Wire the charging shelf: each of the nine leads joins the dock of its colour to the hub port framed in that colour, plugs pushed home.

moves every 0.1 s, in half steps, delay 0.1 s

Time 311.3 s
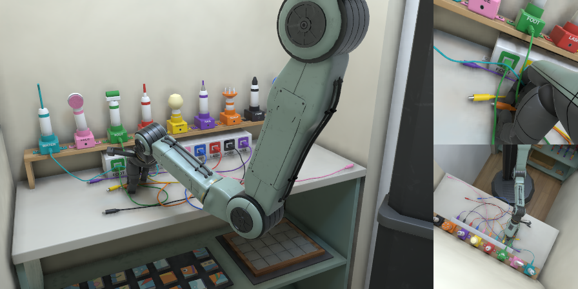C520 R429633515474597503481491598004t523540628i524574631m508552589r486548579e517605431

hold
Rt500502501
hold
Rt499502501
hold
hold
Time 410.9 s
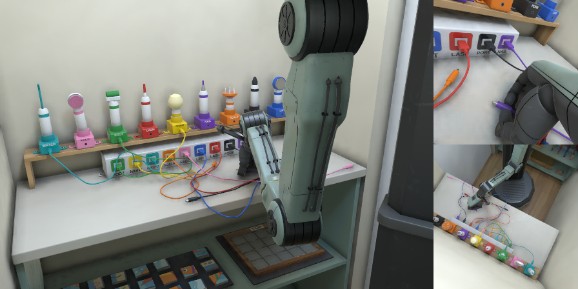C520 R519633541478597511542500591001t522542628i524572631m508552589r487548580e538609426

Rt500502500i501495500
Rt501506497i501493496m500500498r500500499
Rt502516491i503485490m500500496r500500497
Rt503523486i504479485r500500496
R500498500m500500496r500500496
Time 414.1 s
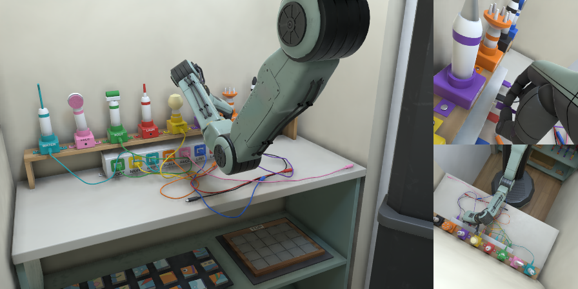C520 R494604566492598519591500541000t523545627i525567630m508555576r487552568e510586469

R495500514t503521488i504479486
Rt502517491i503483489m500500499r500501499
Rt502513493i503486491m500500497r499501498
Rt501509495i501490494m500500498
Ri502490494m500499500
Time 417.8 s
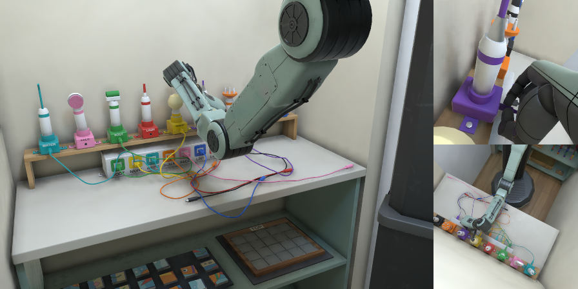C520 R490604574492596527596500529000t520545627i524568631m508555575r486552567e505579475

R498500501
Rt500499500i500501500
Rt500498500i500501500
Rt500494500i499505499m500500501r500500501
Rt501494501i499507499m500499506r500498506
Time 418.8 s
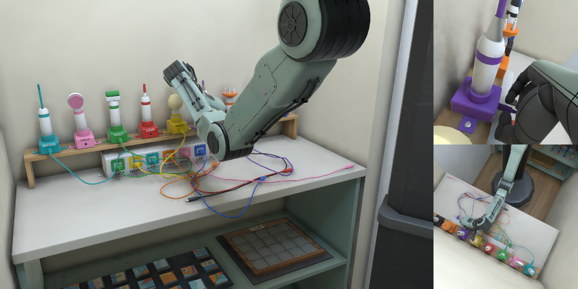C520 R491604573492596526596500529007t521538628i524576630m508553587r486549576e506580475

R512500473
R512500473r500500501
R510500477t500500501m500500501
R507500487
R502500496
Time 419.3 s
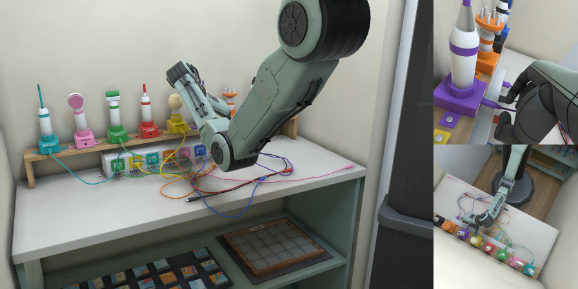C520 R494604567492596527596500529007t522538628i524575630m508552589r487549579e508585470

R500500500
hold
R500496500
R500482497
R501466494500498500500
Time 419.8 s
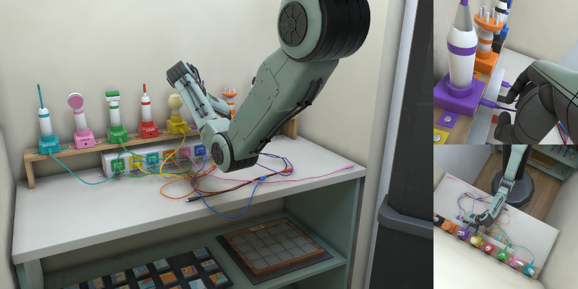C520 R494603567492596526596500529007t522538629i524575630m508552590r487549580e508585470

R501454492500488500500
R497452490497474500500
R493464488496460498500
R489480489495450496500
R488490484492446496500
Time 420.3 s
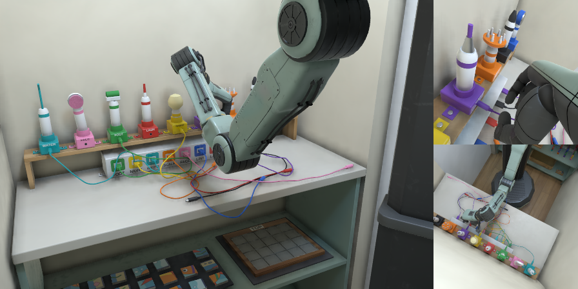C520 R493593564488597523588500547007t522538629i524575630m508552590r487549580e509585469

R488496481489444496500
R490500480486446495500
R490502477485446494500
R491504475485446494500
R493506475484446495500
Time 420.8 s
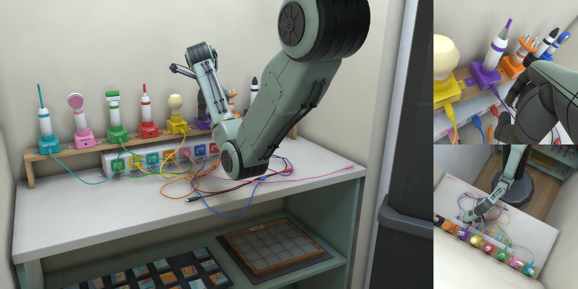C520 R489592557486599502548505587007t522538629i524575630m508552590r487549580e514589467

R495506474485446497500
R495508474486446495500
R495510474489446496500
R495512474490446497500
R495514474492446499500
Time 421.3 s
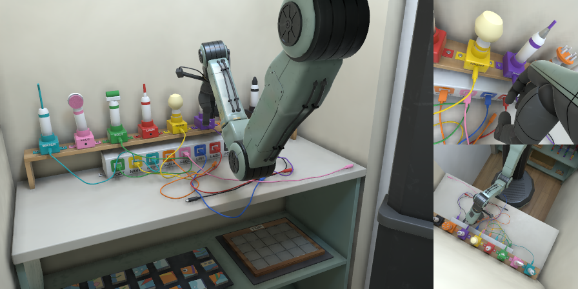C520 R488595549495599485498515599007t522538629i524575630m508552590r487549580e519590468

R493516475496444501500
R495518474497444502500
R495520474500444503500
R496522475501446504500
R495524474502446506500
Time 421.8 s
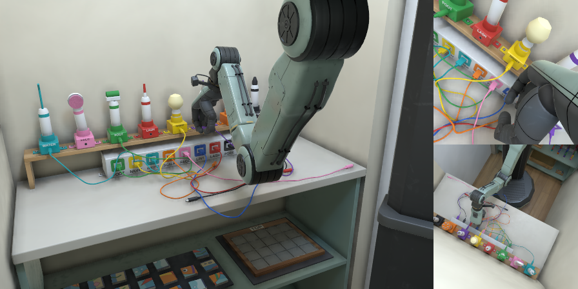C520 R487599542504598482452518586007t522538629i524575630m508552590r487549580e524592466

R497526472504446509500
R499528473506446511500
R502536473507448512500
R502542476508452514500
R505550481507462512500
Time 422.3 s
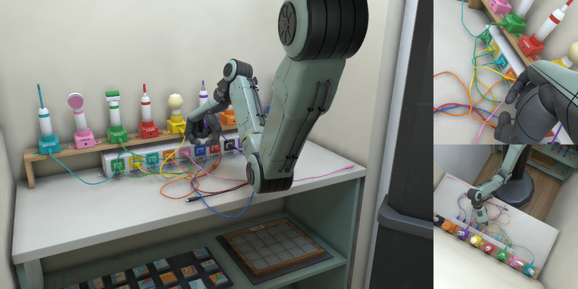C520 R486608535503600490412507546007t522538629i524575630m508552590r487549580e529596461

R509554488504476509500
R509548496502488506500
R508534501
R504518502
hold
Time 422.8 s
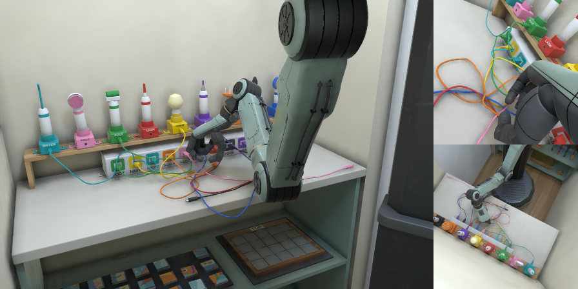C520 R488620533498600493405500531007t522538629i524575630m508552590r487549580e533600455

hold
hold
R492510483
R486522468
R488526471
R493522485
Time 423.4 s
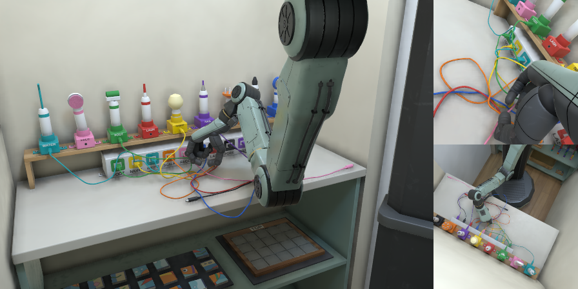C520 R487623530498600493405500532007t522538629i524575630m508552590r487549580e533601452

R498520497
R500518500
R500512500
R500506500
R500504500
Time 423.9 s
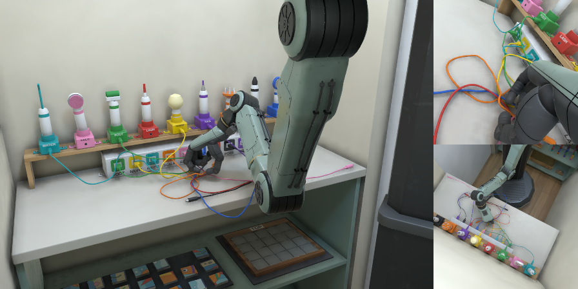C520 R486628528498600493405500532007t522538629i524575630m508552590r487549580e533603448

hold
hold
Rt500501500i500498500
Rt500504500i500495500
Rt500504500
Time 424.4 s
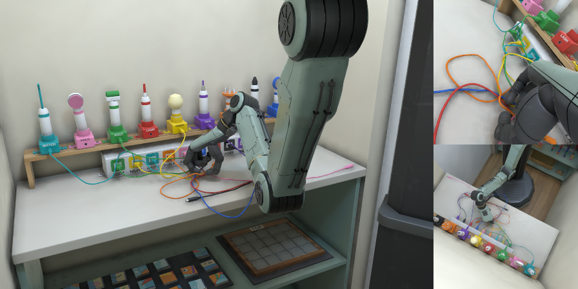C520 R486628528498600494405500532006t522538629i524574631m508552590r487549580e533603448

Rt500504500i500495500
Rt500503500i500495500
Rt500503500i500495500
Rt500503500i501495500
Rt500504500i500495500
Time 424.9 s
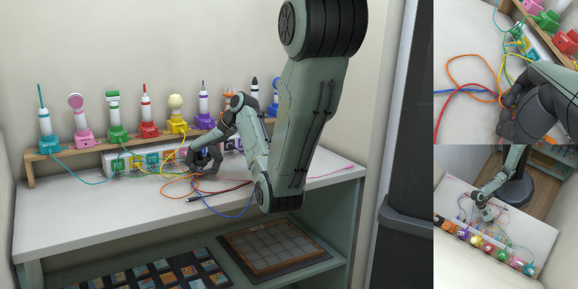C520 R486628528498600494405500532000t522543629i525567631m508552590r487549580e533603448

R500498500t500504499i501495499
R500494500t500505500i501495499
R500490497t500505499i501495498
R504486489t501506497i501494497m500500499
R509484478t502516490i503485490m500500497r500500497
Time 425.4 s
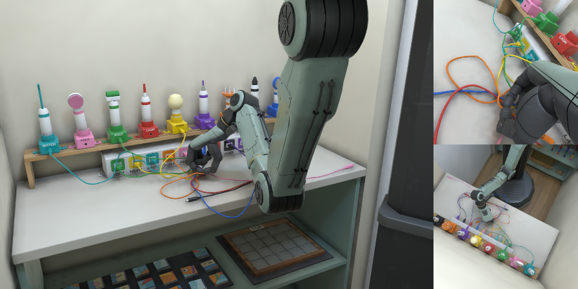C520 R486627527498600494405500532000t522547630i525564632m508552590r487549580e533603448

R513490465t504524484i505477483m500499496
R516498455t504526482i505476481m500500496r500500496
R516500452i505477482m500500496r500500497
R516500452m500500496r500500497
R517502454i505477482m500500496r500500497
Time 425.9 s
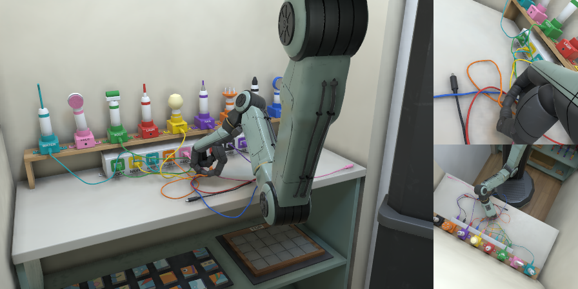C520 R490625516498600494405500532000t523548629i526561630m508552584r487549575e535606440

R517504454m500500496r500500497
R516506455m500500496r500501497
R514508456m500500496r500501497
R514508459m500501497r500501497
R512508460
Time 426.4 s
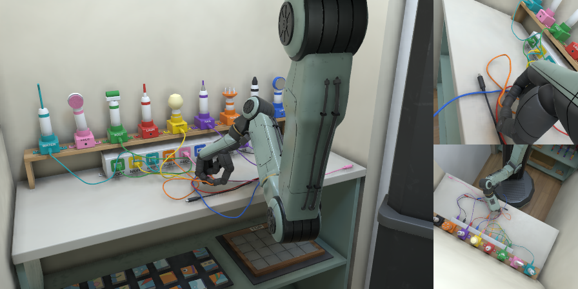C520 R494627504498600494405500532000t523548629i525561630m508552577r487550570e538608428

R512510460m500502499r499501498
R514512459r499502499
R512518463
R508524468
R505518481t502516489i503486489m500499503r500499502
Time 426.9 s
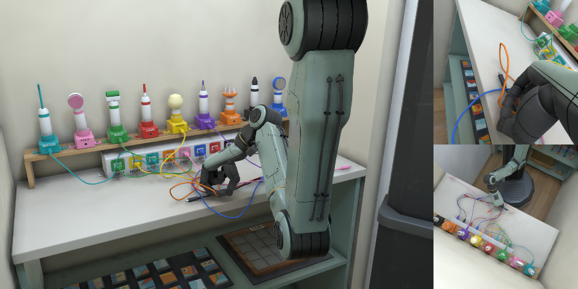C520 R498630493498600494405500532000t523548629i525561630m508554576r486552568e540610416

Rt500498496i500505497m500498509r501497508
Rt499485500i497518500m499500509r500499508
Rt500483501i497520501m499499509r500499507
Rt500485503m500500503r500499505
Rt500494500i499505500m500500503
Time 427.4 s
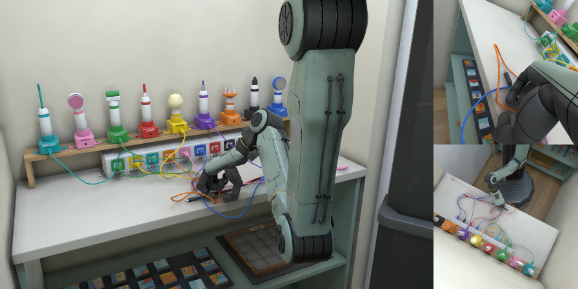C520 R498632492498600494405500532013t522534629i523580630m508553587r486550577e540610413

Rt500499500m500500502
Rt500498499i500501500r500500501
R501498502t500495500i499505500
R500494500t499492501i499508501m500500501
R500492500t496490507i498510506
R500492500t496489512i498509511
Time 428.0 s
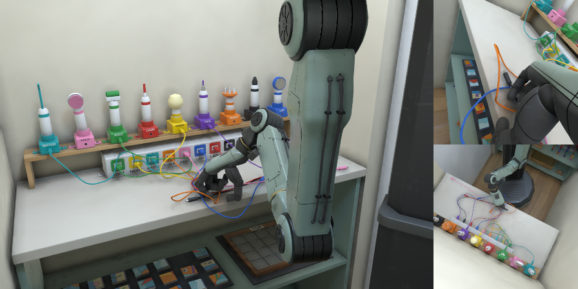C520 R498631492498600494405500532025t522526629i522587631m508552589r486549580e540610413

R500490500t498489515i498510516
R500490500t500492511
R500492500t501496506
R499494498i500505502
R497490500i500504501
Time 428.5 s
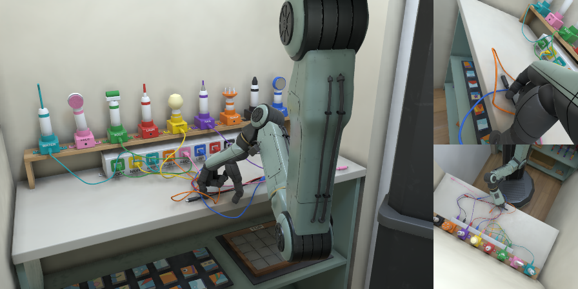C520 R499628492498600494405500532045t519511646i520599648m508552590r486549580e540610414

R500484500i500501500
R502478499
R500472500
R498468501
R500470500
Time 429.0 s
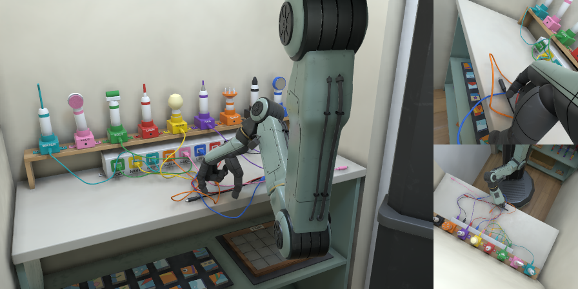C520 R498623492498600494405500532046t519511647i520601649m508552590r486549580e540610417

R500480500
hold
hold
hold
R500482500t500503497i500496494
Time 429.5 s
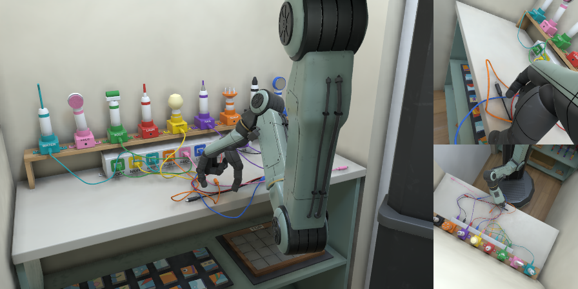C520 R498619492498600494405500532046t520511647i520601649m508552590r486549580e540610420

R501464502500504500500t501507490i501493488
R500458507498518501500t502509484i502491484
R497464512496534505500t502510485i502492488
R498476517495548506500t502510491i502491494
R501490517492554503500t500510497i501490498
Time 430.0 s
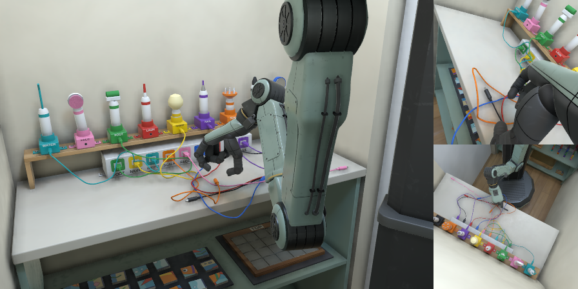C520 R498610494494600492413499549028t522523630i522589631m508552590r486549580e539609423

R502500519488556501500t500508499i501490499
R502506519487556503500i501495500
R503508518486556501500t501504500i501495500
R505510516484556499500t500506500
R503512518485556497500t501501499i501494498m500500499r500500499
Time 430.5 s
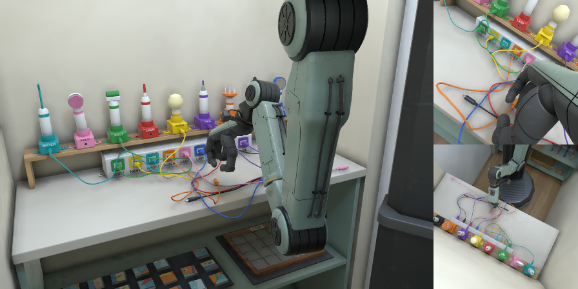C520 R498611498487598486446505584013t522533629i524578631m508552590r486549580e539610419

R503514518486556495500t500497500i500499500m500500499r500499500
R502514516488556497500t500499500m500501500r500499500
R502514516490556497500t500501500i500499500m500500501r500500501
R502514516494558495500t501511496i502490496m500500498r500501497
R502514516496558495500t500501500i499500500m500499500r500501500
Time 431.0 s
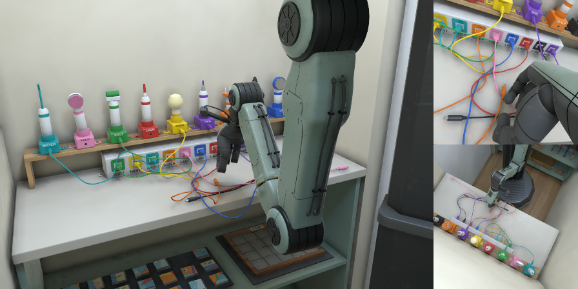C520 R499615503480596482504519598009t523535628i524574630m508553590r486548580e537609421

R502514516499558496500t499501500i499501501
R502516516501558494500t499497502i499506502m500500501
R501516514504556495500
R500516513508556494500
R500514510512556493500
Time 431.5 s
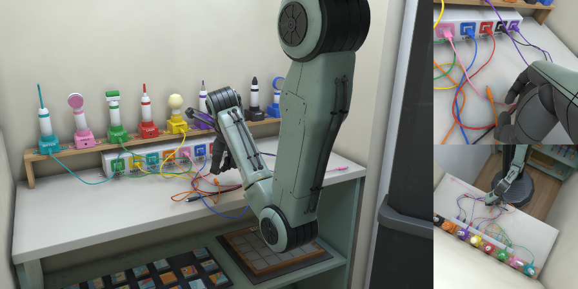C520 R500619508477597496556517581007t522537629i524575630m508552589r486549580e534609423

R499512508514552492500
R500512507515546493500
R499510506515538493500
R500508503512526493500
R501506502509518496500
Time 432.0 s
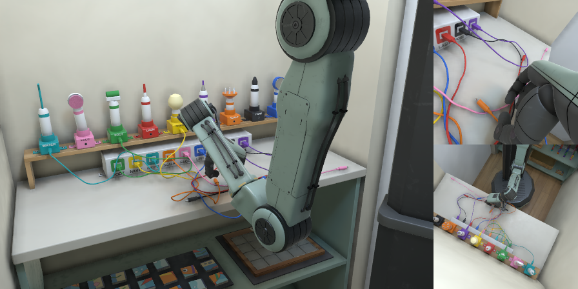C520 R500622511486597518586503550007t522537629i524575630m508552589r486549580e531609423

R500502500506510498500
R500500500
hold
hold
R490510520498498501500
R482520539498496501500
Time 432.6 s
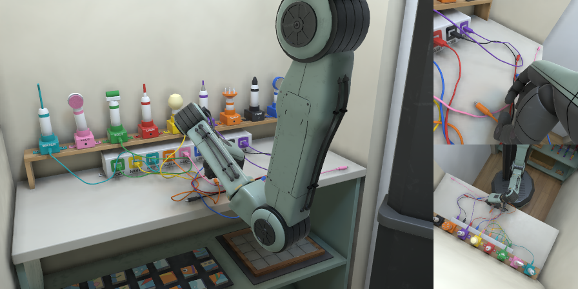C520 R500623511489597522589500545007t522537629i524575630m508552589r486549580e530609423

R482524536499496498500
R488522524
R493518513500498500500
R496516505
R498514501
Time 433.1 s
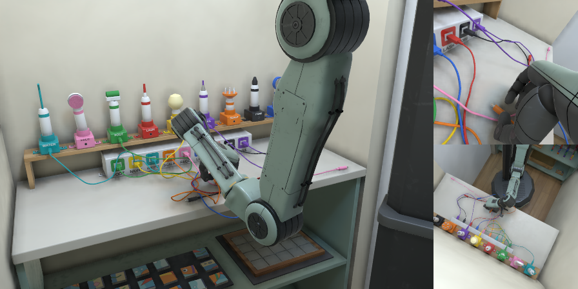C520 R496629519489597520588500547007t522537629i524575630m508552589r486549580e527608428

R500512500
R500510500
R503506500
R512502503
R521500504
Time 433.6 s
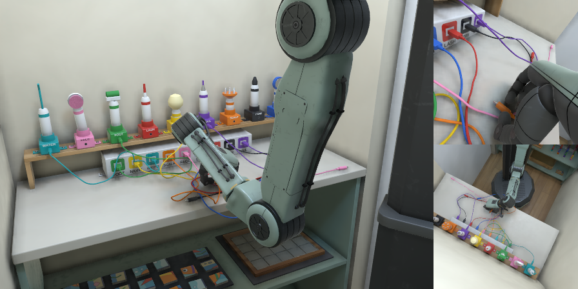C520 R496632519489597520588500547007t522537629i524575630m508552589r486549580e528608427

R524500505
R519502505
R508506504
R500510500
R496512498
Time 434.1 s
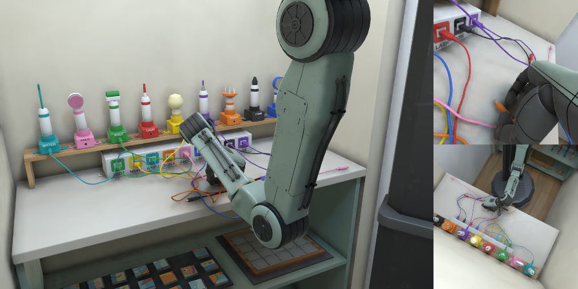C520 R501632521488597521588500548007t522537629i524575630m508552589r486549580e530608426

R497512500
hold
R500508500
Rt500503501i500497500
Rt500504501i500496500
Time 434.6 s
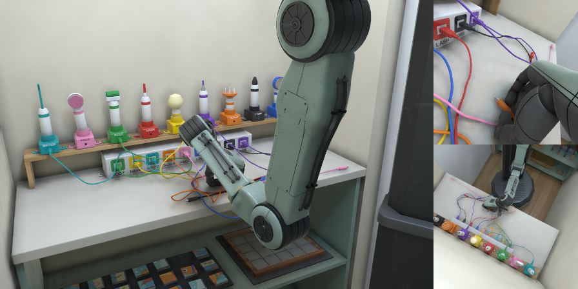C520 R501634520488597521588501547006t522538627i524575630m508552589r486549580e530608425

Ri500496501
Ri500496501
Rt500499501i500501501
Rt500507497i501492496m500500499r500500498
Rt502517491i504483490m500500496r500500496
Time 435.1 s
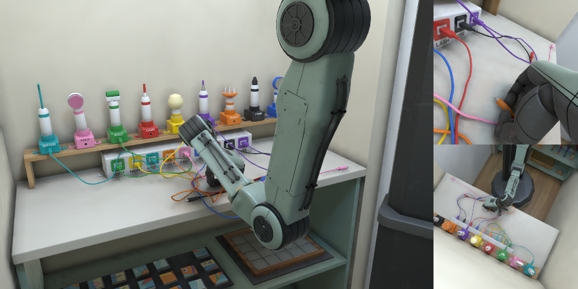C520 R501633520488597521588500547002t523540628i524571631m508552589r486549580e530608425

Rt503524487i505478486
R501500502i504481488m500500496r500500497
R501492502t503522489m500500496r500500497
R501482502i504479487m500500496r500500497
R500476500t503519490i504481489m500500496r500501497
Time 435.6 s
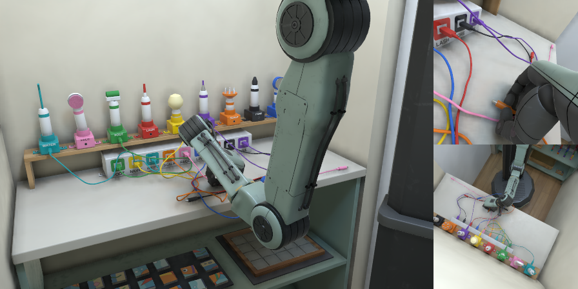C520 R501633520489597520588500547000t523545627i525568629m508552584r486549575e530608425

R500470497t502515492i503485491m500500496r500501497
R502460496t502511495i502488494m500500496r500501497
R502454496t502509496i502490495m500500497r500501497
R502454496m500501497r500501497
R502466496
